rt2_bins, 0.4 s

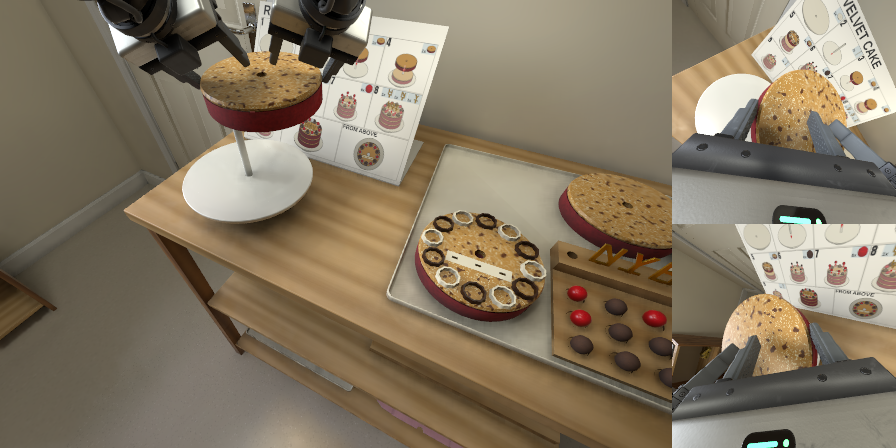R 582 113 256, 58 40 -71, 19 -91 -36, 70. L 555 233 255, 70 -11 -71, 22 -91 36, 70. Base. Camera 119 9 426, 66 8 -74, 11 -99 0

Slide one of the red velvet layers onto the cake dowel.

0 127 168 114 127 127 125 96 128 168 114 128 128 125 96 128 128 128
